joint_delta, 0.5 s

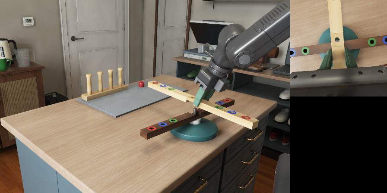R joints -8 11 124 -27 27 -127, 417 -50 112, 38 -16 -91, -39 -92 0, 29. Torso joints 487. Base. Camera 205 718 397, 45 -83 -33, -87 -49 3

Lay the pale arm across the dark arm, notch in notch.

R490484518514495475471
